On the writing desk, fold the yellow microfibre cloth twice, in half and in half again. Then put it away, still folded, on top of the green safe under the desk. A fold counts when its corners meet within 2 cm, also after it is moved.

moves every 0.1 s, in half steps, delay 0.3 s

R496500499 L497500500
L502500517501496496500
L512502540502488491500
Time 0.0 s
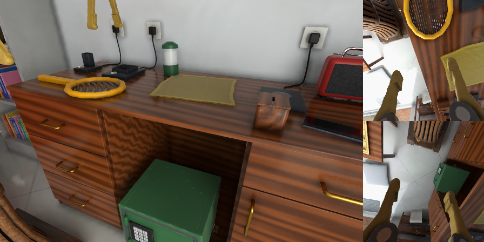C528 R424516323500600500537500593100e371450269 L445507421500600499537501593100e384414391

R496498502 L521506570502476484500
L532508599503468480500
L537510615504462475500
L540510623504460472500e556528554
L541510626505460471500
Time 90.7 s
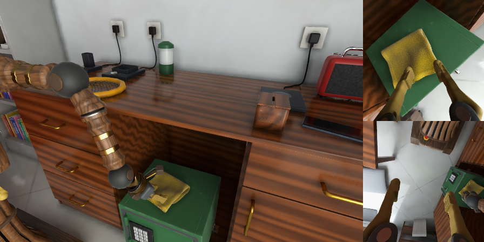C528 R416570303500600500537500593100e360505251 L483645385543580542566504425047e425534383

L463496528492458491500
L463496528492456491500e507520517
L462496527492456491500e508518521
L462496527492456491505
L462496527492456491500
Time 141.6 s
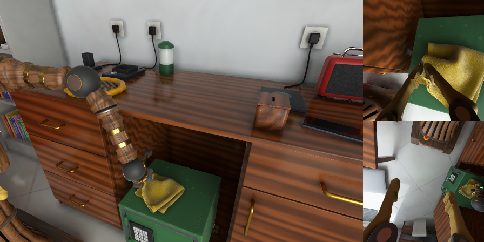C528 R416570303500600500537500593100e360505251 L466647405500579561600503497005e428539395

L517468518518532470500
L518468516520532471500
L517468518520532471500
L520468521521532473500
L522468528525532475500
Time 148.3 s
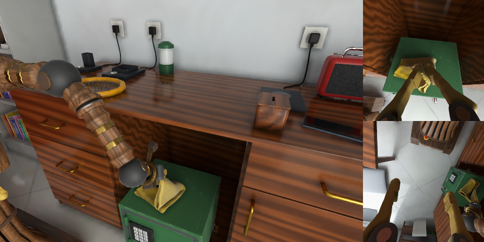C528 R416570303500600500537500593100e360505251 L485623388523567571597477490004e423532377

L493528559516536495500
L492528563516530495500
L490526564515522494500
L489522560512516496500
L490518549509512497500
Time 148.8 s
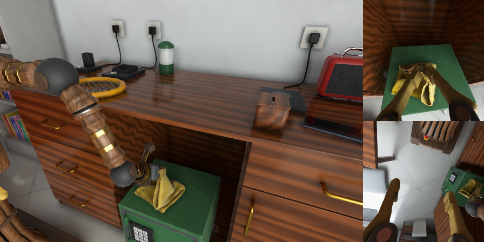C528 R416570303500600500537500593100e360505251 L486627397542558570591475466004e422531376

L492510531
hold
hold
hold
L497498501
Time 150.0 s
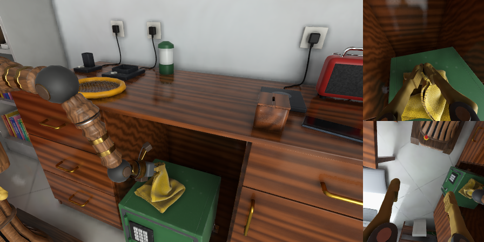C528 R416570303500600500537500593100e360505251 L484633410552551568585476453004e422535375

L476514522
L484512511
hold
L495500503
hold
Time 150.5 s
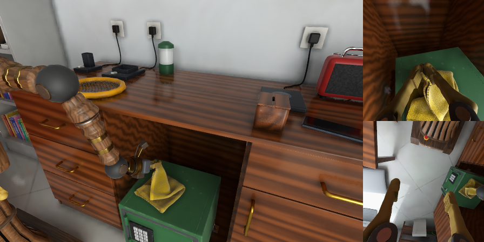C528 R416570303500600500537500593100e360505251 L479635415552551568585475454004e422534375

hold
L492502498497494503500
L488508492492486504500
L480514485485476506500
L475518481482470509500
L471520478480464510500
L471524478480462510500
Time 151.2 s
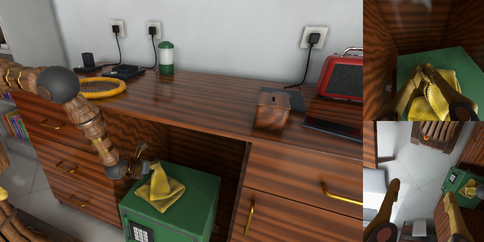C528 R416570303500600500537500593100e360505251 L478636415549553569587476457004e422535375

L470528477478462510500
L470534477478462510500
L470536477478462510500e513552542
L470540477480462510500e510560539
L473536481482468509500e508560534
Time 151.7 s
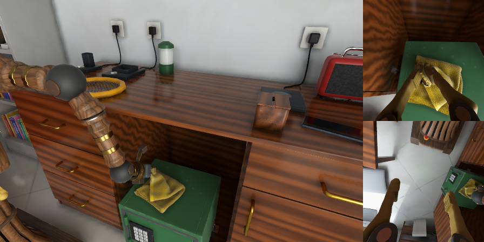C528 R416570303500600500537500593100e360505251 L473641410528565571596477483004e425536381

L478530484485474506500
L486516491491484503500
L491508495
L494502500497496501500
L496498501
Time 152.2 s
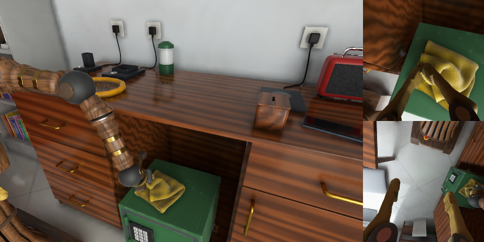C528 R416570303500600500537500593100e360505251 L468649406506575566598483510004e427542388

hold
hold
hold
hold
hold
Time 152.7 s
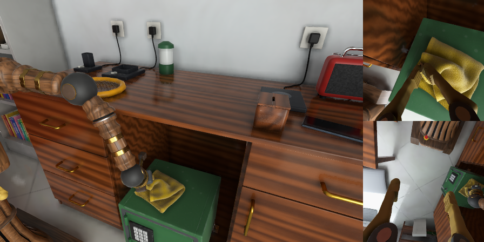C528 R416570303500600500537500593100e360505251 L467650405503577564598485514004e427543389

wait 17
L496498501
L491504501
L487510500
L485516501
L485516501
L485508501
L485500499501500498510
L484492499
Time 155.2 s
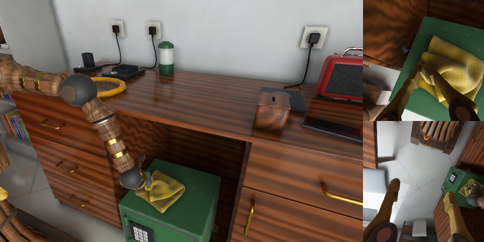C528 R416570303500600500537500593100e360505251 L466652405503577564598485514004e427544389

L482490498500500500522
L475486498
L473482498500500500524
L472476497
L472470497500500500530
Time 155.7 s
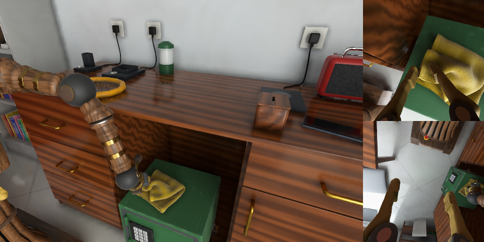C528 R416570303500600500537500593100e360505251 L463652405503577564598484514028e427543388

L479458499
L485450499500502500509
L499456497503514503500
L507468492504528508500
L513480487506540513500
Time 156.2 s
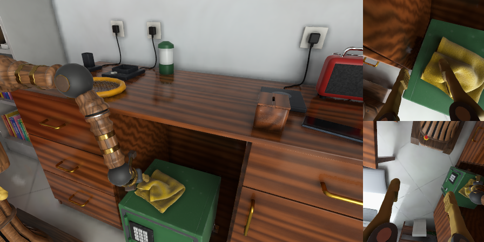C528 R416570303500600500537500593100e360505251 L458646404504577564598484514067e426534387

L515486486506544513496e497510489
L517486487506544513500
L514486488506544513500
L514486488506546513500
L515486486506546513496
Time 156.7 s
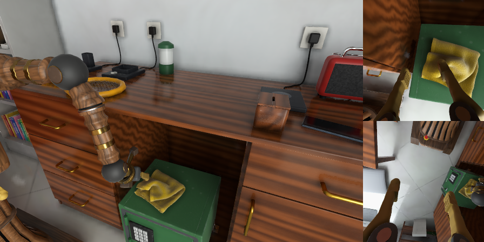C528 R416570303500600500537500593100e360505251 L461641402514575564599491488063e425529384

L515488486506546513500
L515488486506544513500
L513490487506544513500
L513492487506544513500e501508498
L512498489506546513500
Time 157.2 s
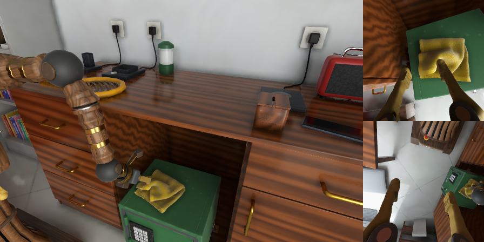C528 R416570303500600500537500593100e360505251 L464639399526574561591501460059e424527382

L511500491506546513497
L509502490506546513500
L509502490504544512500
L508504490504544512500
L508504490506544513500
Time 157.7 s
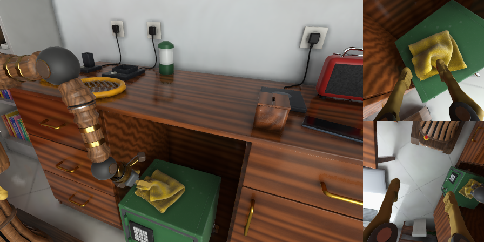C528 R416570303500600500537500593100e360505251 L467638396538575554573511433056e423525380

L508504490506546513500e505516504
L508504490506546513497
L507504492506546513500
L507504492506544513496
L507504492506544513500
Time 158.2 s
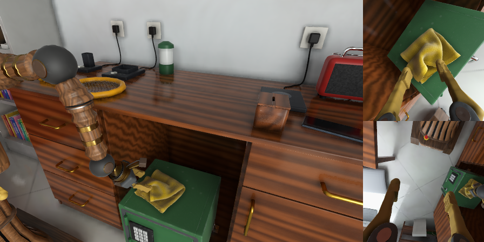C528 R416570303500600500537500593100e360505251 L470639394547577544546521414056e422524378

L507504492506544513500
L507504492506544513500
L507504492504544512500
L506502496505540510500
L503502497503532509497
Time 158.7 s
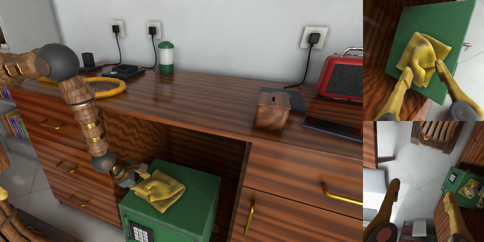C528 R416570303500600500537500593100e360505251 L472641391552579531514528405052e422523380

L501500498503520505497
L497500501501510503497
hold
hold
hold
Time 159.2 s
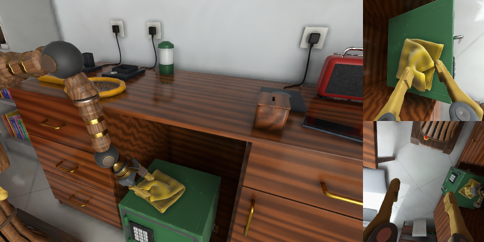C528 R416570303500600500537500593100e360505251 L474641390553582520489530405049e424522384

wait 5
L498498506
hold
hold
L499512504501494504500
L500528506499486510500
L499546508499480515500
L498556506497478516500e481578422
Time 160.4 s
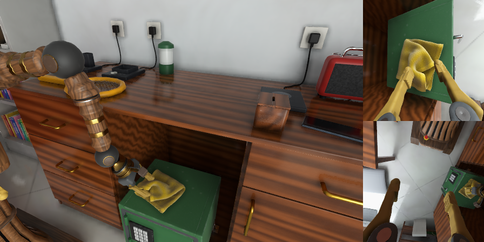C528 R416570303500600500537500593100e360505251 L474641390553582520489530405049e424522384

L496554501496484511500e484582434
L494548498e488574454
L492536504499496502500e494562475
L489526509500498500496
L487512513
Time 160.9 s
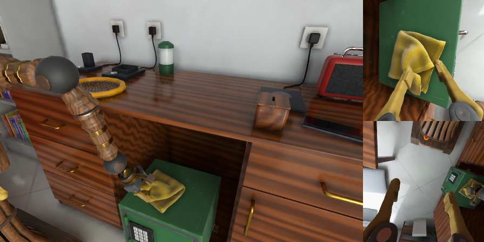C528 R416570303500600500537500593100e360505251 L475650390543587525497529404049e422531376

L486502517500500500490
L489498522
L490498524500500500488
L489498526
L489498526501500498490
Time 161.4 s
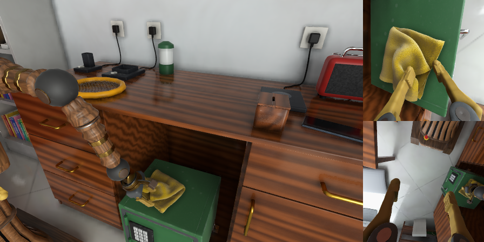C528 R416570303500600500537500593100e360505251 L475656390541587525499528404037e422536374

L489498526501500498490
L489500526500500500491
L491500522
L490500518500500500497
hold
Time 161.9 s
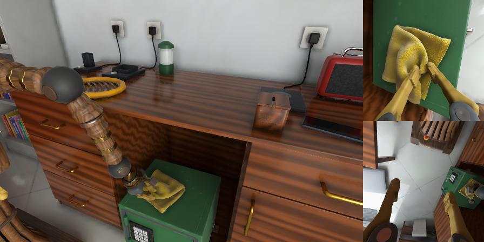C528 R416570303500600500537500593100e360505251 L476656393542587525498528404015e424536378

hold
hold
hold
L491498508502498501490
hold
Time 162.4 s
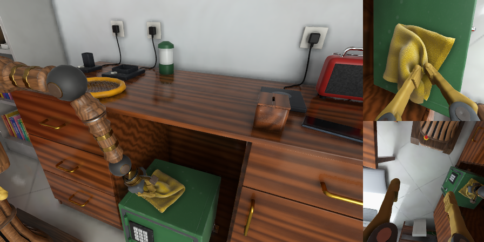C528 R416570303500600500537500593100e360505251 L476656395542587525498528404005e425536381

hold
hold
L489494509
L489488509
L490480505
